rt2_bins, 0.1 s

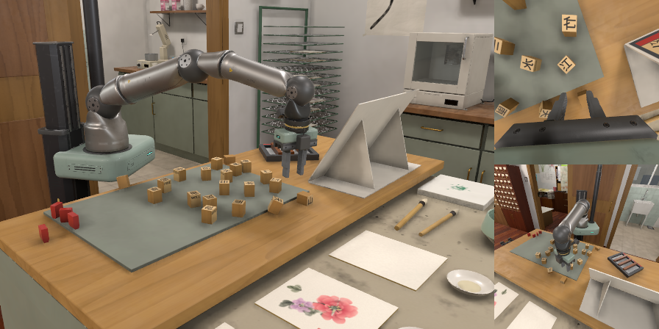R 713 -198 85, -4 5 -100, 75 66 1, 37. Base. Camera 835 -1341 468, -21 93 -30, 98 22 1

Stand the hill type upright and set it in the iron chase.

0 133 127 128 117 118 145 169 128 128 128
